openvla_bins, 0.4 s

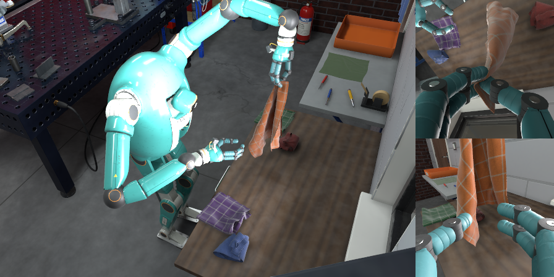R 126 27 1499, 89 -27 37, 46 60 -65, 30, tips 0 -24 146, 12 23 147, -12 23 147. L 278 -215 1384, -4 88 48, 80 -26 54, 0, tips 0 2 142, 12 -4 144, -12 -7 146. Base. Camera 2078, -4 -71 -70

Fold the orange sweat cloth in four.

128 128 128 128 128 128 61 128 128 128 128 128 128 128 128 128 128 128 128 128 128 128 0 128 128 128 128 128 128 128 128 128 128 128 128
